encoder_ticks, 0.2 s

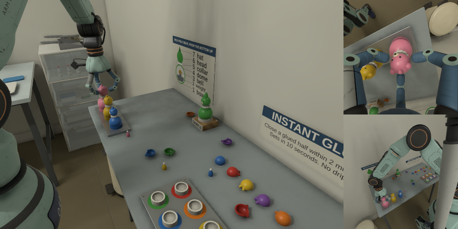R joints -54 29 102 -11 44 26, 275 403 890, 0 -1 -100, 81 58 -1, 47, tips 0 -32 132, 27 15 132, -27 15 132. Torso joints 239. Base. Camera 145 -501 1239, 38 79 -47, 89 -45 -4
1433,2381,3208,1918,2553,2348,47,0,-32,132,27,15,132,-27,15,132,239,0,0,2048

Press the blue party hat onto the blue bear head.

1431,2364,3203,1921,2574,2345,48,0,-32,132,28,16,132,-28,16,132,239,0,0,2048
